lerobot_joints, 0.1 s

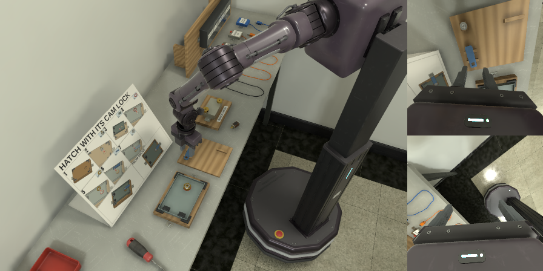R joints 96 80 -120 109 -66 -7 -153, 375 -398 1038, 0 0 -100, -100 0 0, 110. L joints 44 96 -99 98 -36 -3 14, 229 529 929, 0 0 -100, -97 -23 0, 36. Torso joints 939. Base. Camera -464 971 2025, 51 -38 -78, -60 -80 1
{"right_j1.pos": 96.1, "right_j2.pos": 80.3, "right_j3.pos": -120.5, "right_j4.pos": 108.6, "right_j5.pos": -66.1, "right_j6.pos": -6.6, "right_j7.pos": -153.4, "right_grip.pos": 100, "left_j1.pos": 44.3, "left_j2.pos": 95.8, "left_j3.pos": -98.7, "left_j4.pos": 98.4, "left_j5.pos": -35.7, "left_j6.pos": -2.7, "left_j7.pos": 14.4, "left_grip.pos": 33, "t1.pos": 939.4, "forward.pos": 0.0, "left.pos": 0.0, "turn_left.pos": 0.0}

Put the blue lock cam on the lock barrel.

{"right_j1.pos": 96.1, "right_j2.pos": 80.3, "right_j3.pos": -120.5, "right_j4.pos": 108.6, "right_j5.pos": -66.1, "right_j6.pos": -6.7, "right_j7.pos": -153.4, "right_grip.pos": 100, "left_j1.pos": 44.0, "left_j2.pos": 93.3, "left_j3.pos": -99.1, "left_j4.pos": 96.9, "left_j5.pos": -34.8, "left_j6.pos": -3.7, "left_j7.pos": 30.2, "left_grip.pos": 33, "t1.pos": 939.4, "forward.pos": 0.0, "left.pos": -0.1, "turn_left.pos": 0.0}
